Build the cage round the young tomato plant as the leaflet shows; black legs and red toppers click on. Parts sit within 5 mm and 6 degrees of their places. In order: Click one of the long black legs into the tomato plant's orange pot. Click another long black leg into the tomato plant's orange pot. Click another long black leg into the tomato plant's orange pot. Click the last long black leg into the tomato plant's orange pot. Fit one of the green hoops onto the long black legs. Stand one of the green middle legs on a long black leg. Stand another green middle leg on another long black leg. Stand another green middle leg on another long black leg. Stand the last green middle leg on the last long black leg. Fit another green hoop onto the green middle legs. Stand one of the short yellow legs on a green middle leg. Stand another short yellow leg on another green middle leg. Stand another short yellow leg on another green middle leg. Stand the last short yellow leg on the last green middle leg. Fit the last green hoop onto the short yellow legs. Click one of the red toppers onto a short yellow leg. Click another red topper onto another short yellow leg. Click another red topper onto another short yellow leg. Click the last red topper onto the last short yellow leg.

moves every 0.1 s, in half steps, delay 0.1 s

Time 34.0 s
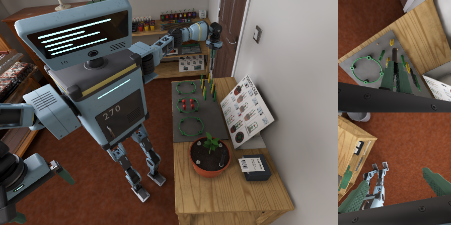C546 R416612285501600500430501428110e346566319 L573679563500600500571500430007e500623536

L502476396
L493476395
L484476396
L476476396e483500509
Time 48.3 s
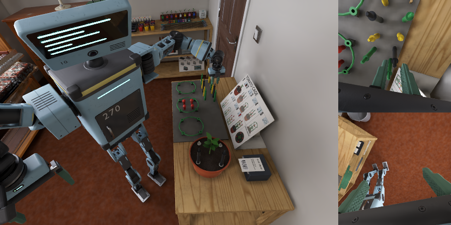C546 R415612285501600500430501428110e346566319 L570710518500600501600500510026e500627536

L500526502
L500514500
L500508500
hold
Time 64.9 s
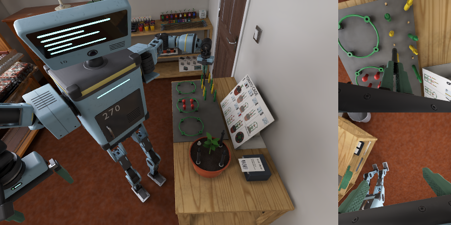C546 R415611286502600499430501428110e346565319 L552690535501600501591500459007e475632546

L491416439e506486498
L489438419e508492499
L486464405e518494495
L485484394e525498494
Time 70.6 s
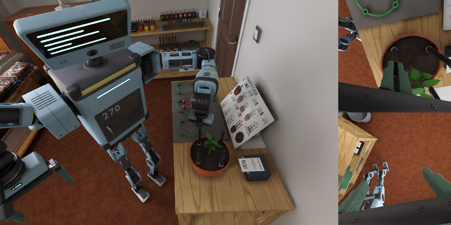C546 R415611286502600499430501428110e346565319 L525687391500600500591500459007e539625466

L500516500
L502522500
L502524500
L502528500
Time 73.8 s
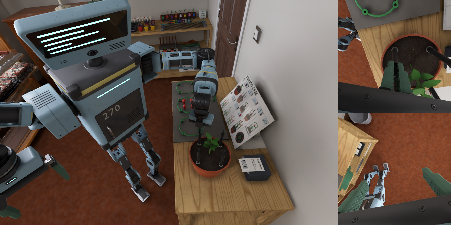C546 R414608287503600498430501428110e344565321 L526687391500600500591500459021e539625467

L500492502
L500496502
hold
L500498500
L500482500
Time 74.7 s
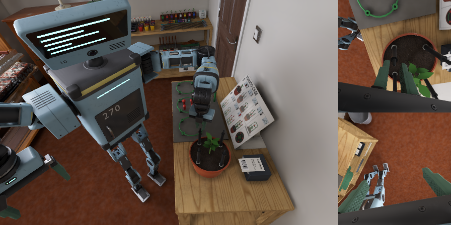C546 R414608287503600498430501428110e344565321 L526677391501600500591499459022e539621468

L518470580500486502506
L520514594500482502500
L521546592500480500500
L519566586500480500500
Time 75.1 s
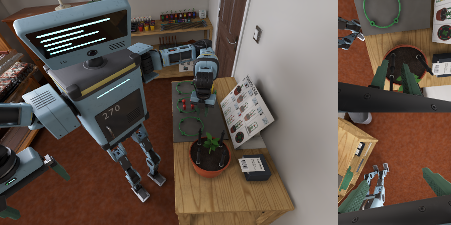C546 R414608287503600498430501428110e344565321 L529669406500600500595499468028e538620483

L520572580500480500500
L518578576500478500500
L516580574500478500500
L516584570500480500500
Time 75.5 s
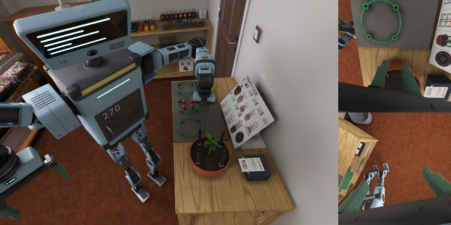C546 R414608287503600498430501428110e344565321 L534685423500600499599500484028e531625501

L515588563500482500500
L514590555500486500500
L512590547500488498500
L509584533
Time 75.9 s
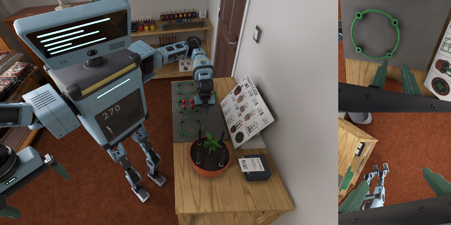C546 R414608287503600498430501428110e344565321 L538707439500600499600500498028e525629512

L504572520
L501556510500500500500e507506487
L502540504
L502520500
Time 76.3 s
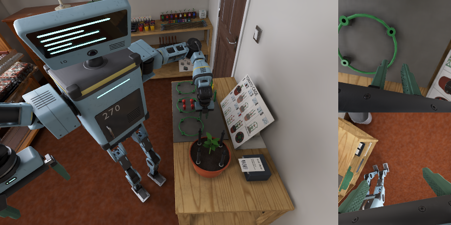C546 R414608287503600498430501428110e344565321 L538721443500600500600500500028e525631511

L498510500
hold
hold
hold
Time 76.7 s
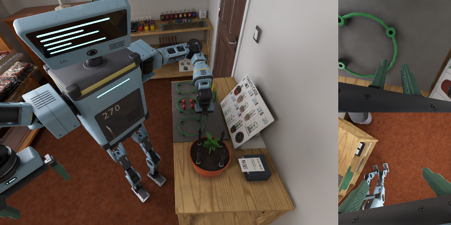C546 R414608287503600498430501428110e344565321 L539723443501600500600499500028e526631510

hold
hold
L498502502
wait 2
L502514498
L504530498
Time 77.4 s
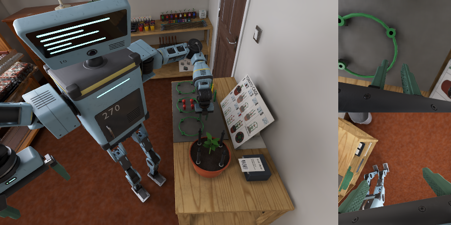C546 R414608287503600498430501428110e344565321 L538724443501600499600499500028e526632509

L502540498
L502542496
L502542498
L502538498500500500500
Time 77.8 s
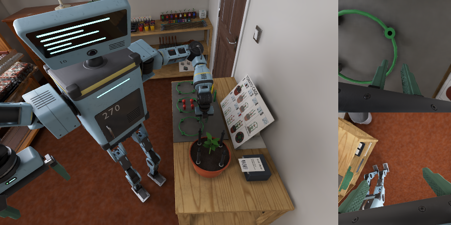C546 R414608287503600498430501428110e344565321 L539733442500600500600500500028e528635506

L500532500
L500524500
L500516502
L500508500
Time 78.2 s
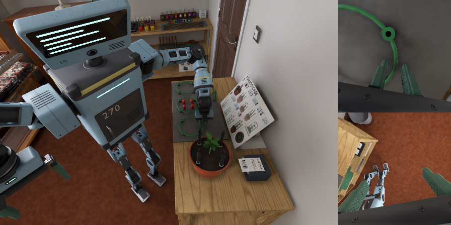C546 R414608287503600498430501428110e344565321 L539739442500600500600500500028e529637503

hold
hold
L500500500500500500472
hold
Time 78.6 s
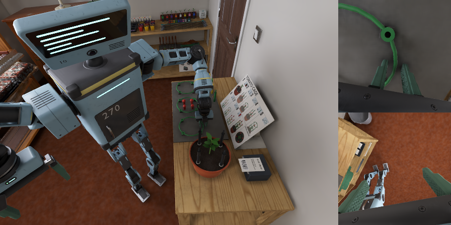C546 R414608287503600498430501428110e344565321 L539740442500600500600500500028e529637503

hold
hold
L500498500
L500480500
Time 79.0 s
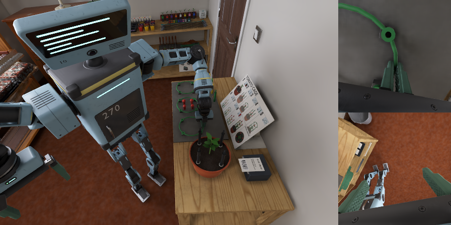C546 R414608287503600498430501428110e344565321 L539740442500600500600500500006e529637503

L500454498
L500428498
L498408500
L498396500
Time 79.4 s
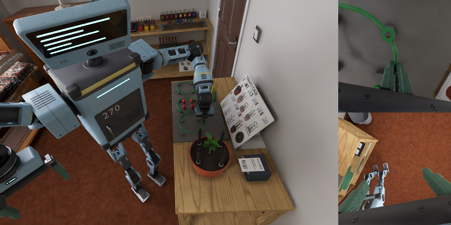C546 R414608287503600498430501428110e344565321 L539728442501600500600499500006e528634507

L500392500
L500394500
L500394496
L503394490
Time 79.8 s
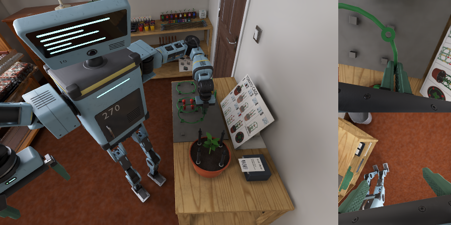C546 R414608287503600498430501428110e344565321 L539704442501600500600499500006e523628515

L505394484500502502500
L509400469500504502500
L512410451502506500500e531484458
L520434427502506500500e546482433
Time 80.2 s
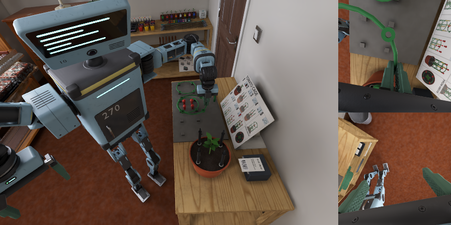C546 R414608287503600498430501428110e344565321 L540682437500600499600500498006e523625514

L528458408500506500500
L530478398500508500500
L531486396500508500500
L529492396498508500500
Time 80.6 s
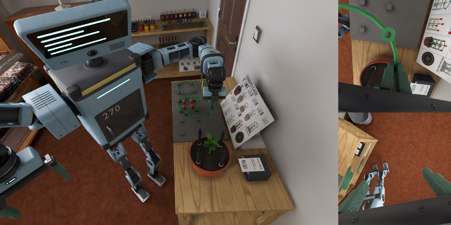C546 R414608287503600498430501428110e344565321 L545673417500600500600500493006e534622497

L529496396498508498500
L531498396500506498500
L531500396500506500500e511492395
L528504400498506500500
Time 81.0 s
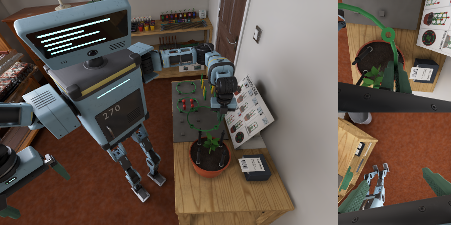C546 R414608287503600498430501428110e344565321 L551672394500600501599500488006e539621473

L528506406498506498500
L525512420
L519516435500502498500
L513522459
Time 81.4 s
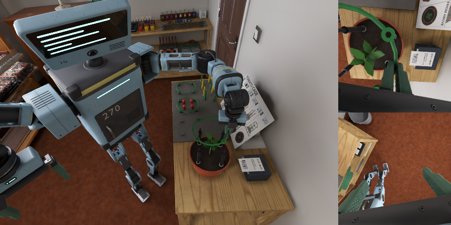C546 R414608287503600498430501428110e344565321 L557674373500600500599500484006e538621448

L508524479
L505516492498500500500
hold
L500500502
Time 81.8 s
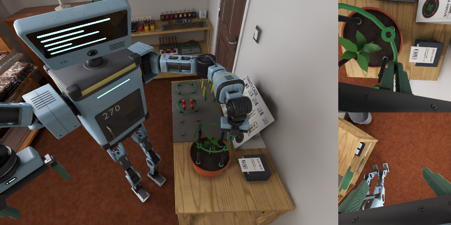C546 R414608287503600498430501428110e344565321 L558678370500600500599500484006e537623445

hold
hold
L500504500
L500508502
L500510502500502500500
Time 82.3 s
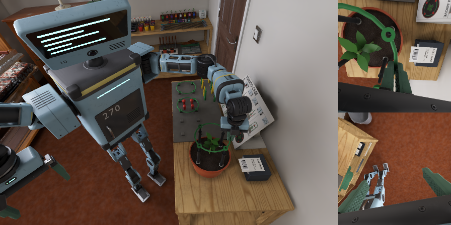C546 R414608287503600498430501428110e344565321 L558678370500600500599500484006e537623445

L500508500
L500508500
L500510500
L500510500
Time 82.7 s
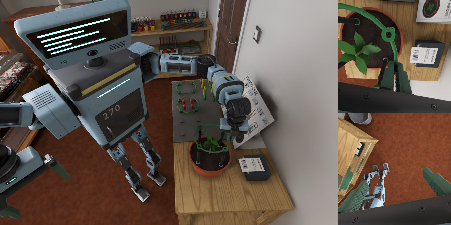C546 R414608287503600498430501428110e344565321 L557680371500600500598500483006e537624446

L500510500
L500510500
L500512502
L500512502
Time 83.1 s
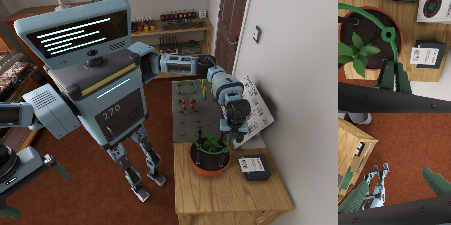C546 R414608287503600498430501428110e344565321 L558682371500600500598500483006e537625446

L500510500
L500510500
L500510500
L500510500
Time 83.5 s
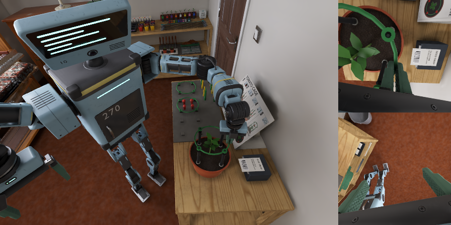C546 R414608287503600498430501428110e344565321 L557685371500600500599500483006e537626446

L500510500
L500510500
L500510500
L500510500
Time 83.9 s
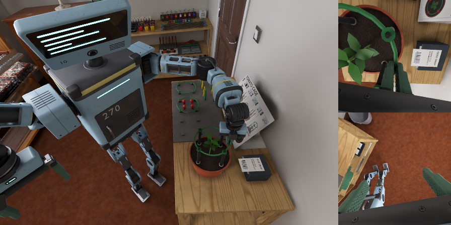C546 R414608287503600498430501428110e344565321 L558687371500600500598500483006e537627446

L500510500
L500506500
hold
hold
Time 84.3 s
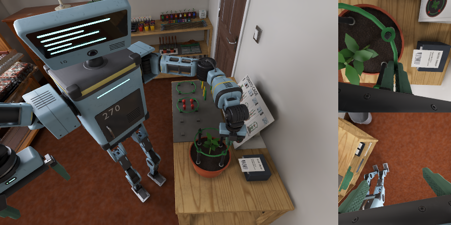C546 R414608287503600498430501428110e344565321 L558689371500600500599500483006e537628445

L500502500500500500516
hold
L500500500
hold
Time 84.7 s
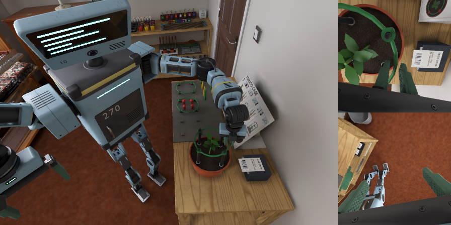C546 R414608287503600498430501428110e344565321 L558689371500600500599500483022e537628445

hold
L500498500
L500488500
L500468500
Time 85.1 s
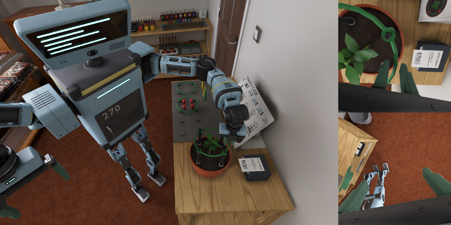C546 R414608287503600498430501428110e344565321 L557689371500600500598500483022e537627446

L500442504
L501418514
L501416536
L502434568
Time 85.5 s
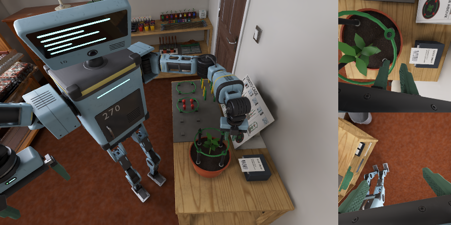C546 R414608287503600498430501428110e344565321 L558677372501600500599499483022e538622447

L504462595500500500504
L505488607500502502500
L505506609e496500604
L505518607
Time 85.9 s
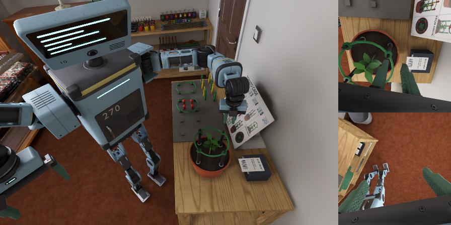C546 R414608287503600498431501428110e344565321 L559667391501600499598499482026e539619466

L505522607
L505530607502502500500
L505528607
L505526607
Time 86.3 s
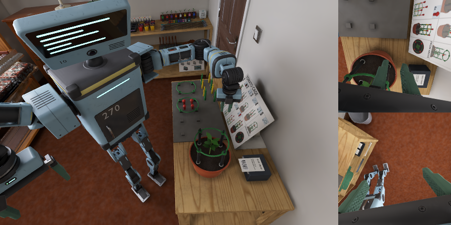C546 R414608287503600498430501428110e344565321 L561673417501600500598499481026e535622493

L505526607
L506526605500502502500
L506526605
L505526607500502500500
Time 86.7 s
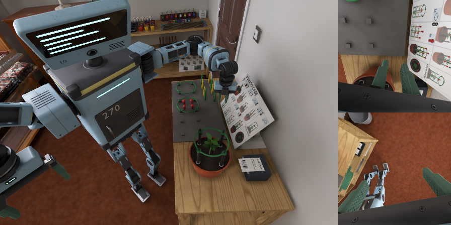C546 R414608287503600498430501428110e344565321 L562678437500600499598500480026e528623507

L503526607
L505526607502502500500
L505526607
L506526605500502500500e448504550
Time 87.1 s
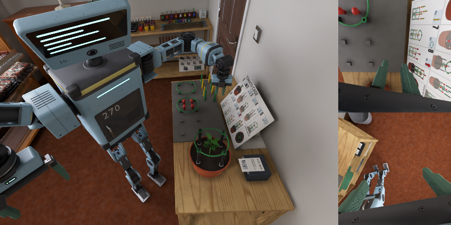C546 R414608287503600498430501428110e344565321 L564685464500600500598500479026e514623525

L506526605
L505526607
L505528607
L506526605500502500500
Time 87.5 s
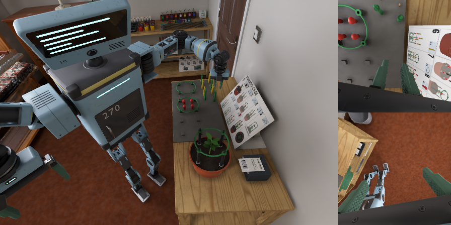C546 R414608287503600498430501428110e344565321 L566690484500600499598500478026e506624533

L505526607
L505526607
L505526607502502500500e475506514
L505526607
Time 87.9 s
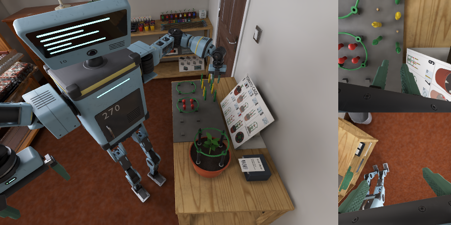C546 R414608287503600498430501428110e344565321 L567695507500600499597500477026e498623538

L506526603
L504528599
L505530589
L504532573
